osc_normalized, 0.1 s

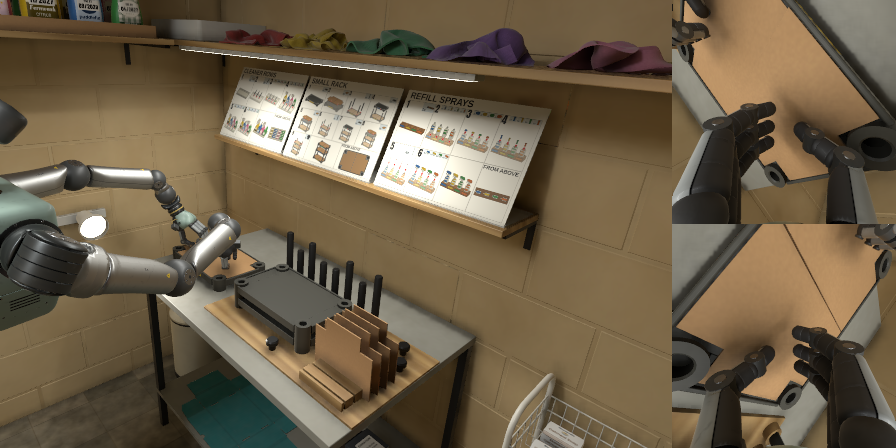R 759 64 847, 41 34 -85, 64 56 53, 20, tips 0 -20 145, 23 18 147, 0 18 147, -23 18 146. L 775 254 848, 28 -45 -85, -44 73 -52, 21, tips 0 20 145, 23 -18 146, 0 -18 147, -23 -18 147. Base. Camera -231 -1133 1619, 75 54 -37, 60 -80 6

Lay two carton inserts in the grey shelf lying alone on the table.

[0.000, 0.003, -0.001, 0.000, 0.000, 0.000, 0.67, 0.000, 0.000, 0.000, 0.000, 0.000, 0.000, 0.000, 0.000, 0.000, 0.000, 0.000, 0.000, -0.007, -0.015, -0.005, 0.000, 0.000, 0.000, 0.68, 0.000, 0.000, 0.000, 0.000, 0.000, 0.000, 0.000, 0.000, 0.000, 0.000, 0.000, 0.000, 0.000, 0.000, 0.000]
